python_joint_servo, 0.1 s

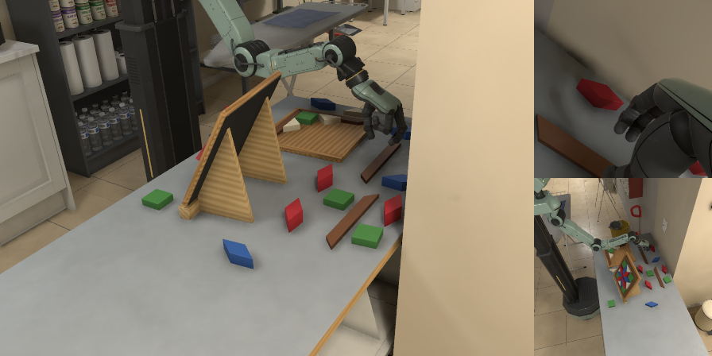R joints 10 33 77 7 -73 -12, 780 -78 85, 0 0 -100, 100 3 0, 44, tips 20 25 148, 30 87 150, 8 88 150, -13 48 80. Torso joints 661. Base. Camera 1323 -1398 755, -51 71 -49, 83 56 -5
arm.servo_j([0.173, 0.573, 1.342, 0.125, -1.279, -0.201])
arm.gripper.move(0.044)
arm.move_thumb(0.020, 0.025, 0.148)
arm.move_index(0.030, 0.087, 0.150)
arm.move_middle(0.008, 0.088, 0.150)
arm.move_ring(-0.013, 0.048, 0.080)
torso.move(0.661)
base.move(0.000, 0.000, 0.000)

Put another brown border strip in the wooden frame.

arm.servo_j([0.172, 0.572, 1.347, 0.125, -1.282, -0.200])
arm.move_middle(0.008, 0.089, 0.150)
arm.move_ring(-0.013, 0.049, 0.080)
torso.move(0.635)
